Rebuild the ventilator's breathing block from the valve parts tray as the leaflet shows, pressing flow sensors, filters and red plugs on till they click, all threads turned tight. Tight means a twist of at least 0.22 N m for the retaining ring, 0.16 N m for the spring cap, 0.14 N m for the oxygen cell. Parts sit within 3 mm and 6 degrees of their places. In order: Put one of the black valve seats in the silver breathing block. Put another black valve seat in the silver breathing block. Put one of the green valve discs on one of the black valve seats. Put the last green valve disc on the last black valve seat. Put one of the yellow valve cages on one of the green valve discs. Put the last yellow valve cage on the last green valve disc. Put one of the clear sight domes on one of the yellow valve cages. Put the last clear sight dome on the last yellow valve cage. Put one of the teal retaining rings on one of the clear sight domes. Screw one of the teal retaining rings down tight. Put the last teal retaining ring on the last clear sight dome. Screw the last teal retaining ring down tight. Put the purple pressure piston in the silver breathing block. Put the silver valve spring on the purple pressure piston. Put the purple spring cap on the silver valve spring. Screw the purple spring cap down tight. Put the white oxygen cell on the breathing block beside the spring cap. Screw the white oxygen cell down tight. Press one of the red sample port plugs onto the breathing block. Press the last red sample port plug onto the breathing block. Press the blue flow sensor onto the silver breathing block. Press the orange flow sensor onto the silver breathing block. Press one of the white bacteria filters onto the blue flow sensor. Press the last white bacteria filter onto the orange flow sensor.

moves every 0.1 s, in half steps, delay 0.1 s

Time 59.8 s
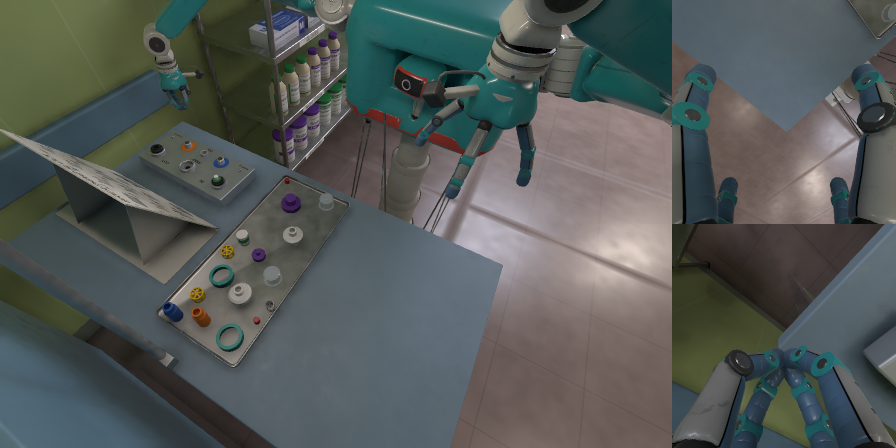C554 R371663504500600500442500419001t500492623i507500623m500507624r493500623e430568514 L546571337500600500415500553126t500573623i573500623m500427623r427500623e613545333

R508524600500506500500
R508530581e501522506
R507536555500504500500e496528497
R502526529r505500497
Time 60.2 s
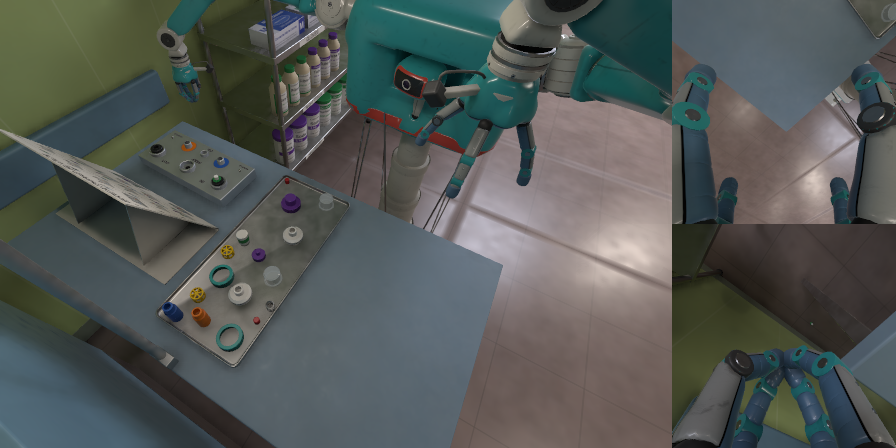C554 R373670521500600500439499421001t500492623i507500623m500507624r493500623e431573515 L546571337500600500415500553126t500573623i573500623m500427623r427500623e613545333

hold
hold
hold
hold
hold
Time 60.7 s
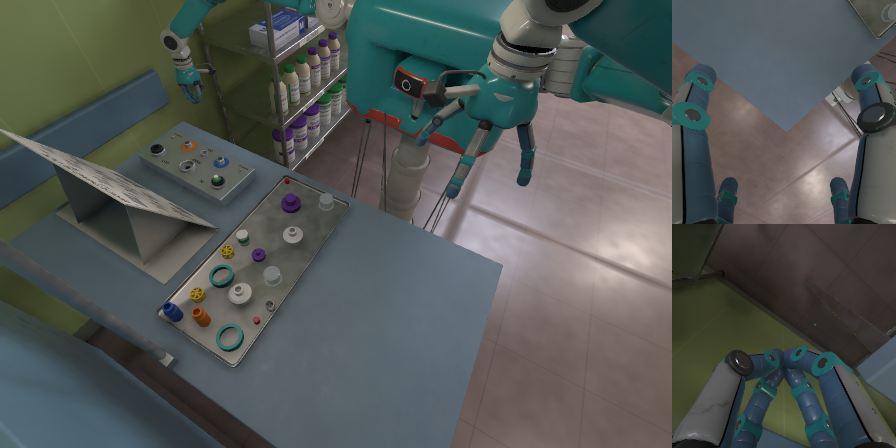C554 R373671522500600500439500421001t500492623i507500623m500507624r493500623e430574515 L546571337500600500415500553126t500573623i573500623m500427623r427500623e613545333

Rm500495496
R500500500
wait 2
R502498500
Rt500501500i499500500m500501500r499500500
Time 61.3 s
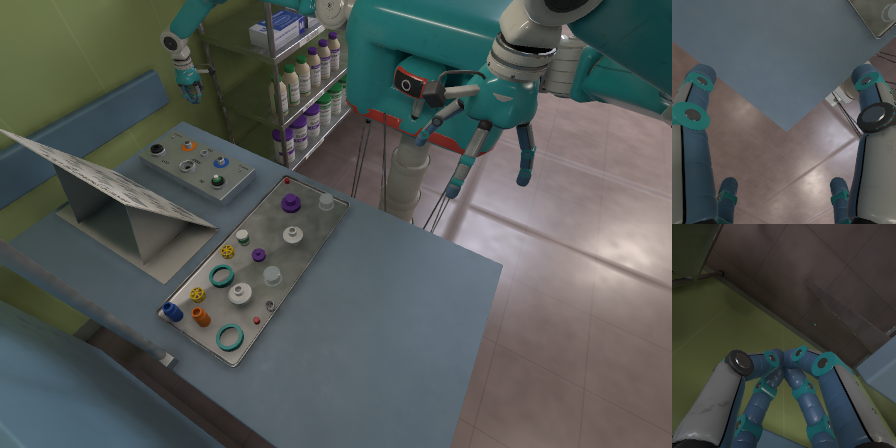C554 R373672522500600500439500421002t500492623i507500623m500508623r493500623e430574515 L546571337500600500415500553126t500573623i573500623m500427623r427500623e613545333

R502498500t500493500i509500500m500510500r489500500 L502498500t500495500i495500500m500505500r505500500
R507500497t500484500i518500500m500518500r481500500 L506504501t500488500i488500500m500512500r512500500
R515504495500498500500t500478499i524500500m500524500r476500500 L512512500t500488500i488500500m500512500r512500500e518496500
R531510490500494500500t500474499i527500500m500526500r473500500 L523522499500502502500t500490500i489500500m500511500r511500500
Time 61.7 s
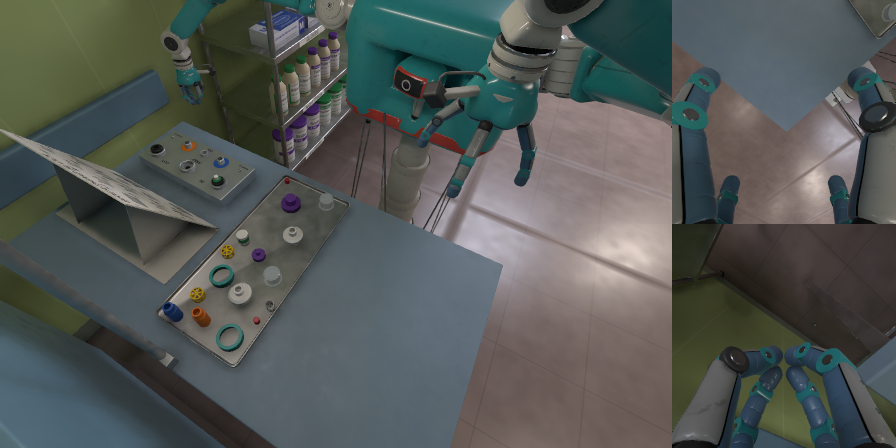C554 R374672522500600500439500421023t500482623i517500623m500518623r482500623e431573516 L546572337500600500415500553115t500565624i565500624m500435624r435500624e615545333

R544514487500492500500t500479500i523500500m500522500r478500500 L531534496498504502500t500494500i489500500m500511500r511500500
R557520479500490500500i515500500m500514500 L542550494t500495500i489500500m500511500r511500500
R564526474500490500500i507500500m500507500r493500500 L550560494500504502500t500495500i489500500m500511500r511500500
R571528474500488500500m500502500r498500500 L560572494500506502500t500494500i489500500m500511500r511500500
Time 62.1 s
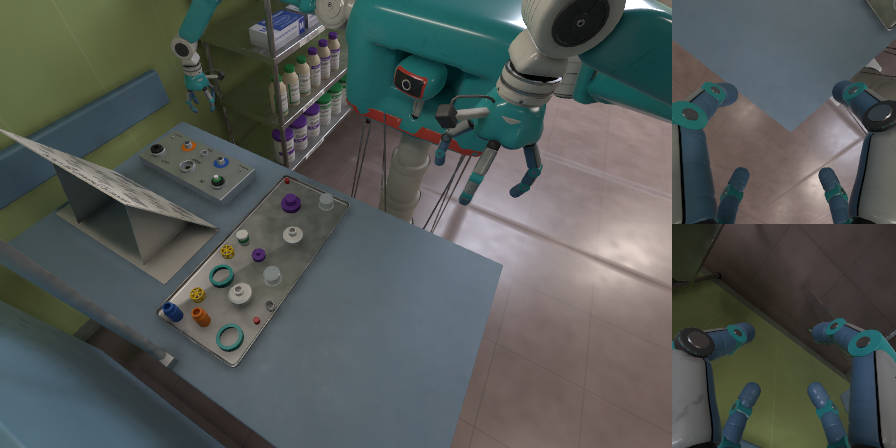C554 R384676518500600500444500417070t500458623i541500623m500542623r458500623e432568518 L553581335499600499416500555094t500556624i552500623m500448623r448500623e625550332

R572526476500488500500 L567580493498506502500t500493500i489500500m500511500r511500500
R573528474498488500500 L571584492498506502500t500492500i488500500m500512500r512500500
R571530474500488500500 L571584492498506502500t500491500i488500500m500512500r512500500
R571528474500488500500r501500500 L569584492498506502500t500491500i495500500m500505500r505500500
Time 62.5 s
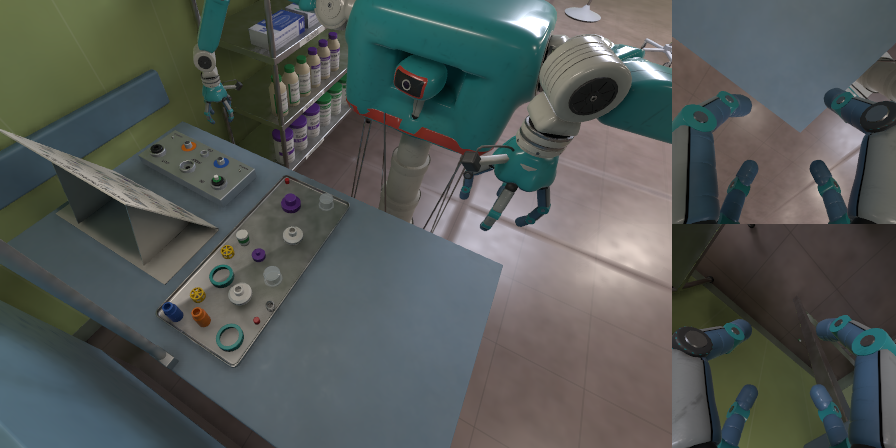C554 R399683512499600500452499412072t500458623i542500623m500543623r457500623e433566519 L568599333497600497419499558072t500547624i539500624m500461624r461500624e643559333

R571528472500488500500t500501500i499500500m500499500 L569584492498506502500t500489500i494500500m500505500r505500500
R573528474500488498500 L571584492498506502500t500494499i498500499m500502499r502500499
R571528474500488498500 L569582492498506502500t500490498i482500495m500518495r518500495
R569528473500488500500 L569580494498506502500t500496500i499500500m500502500r502500500
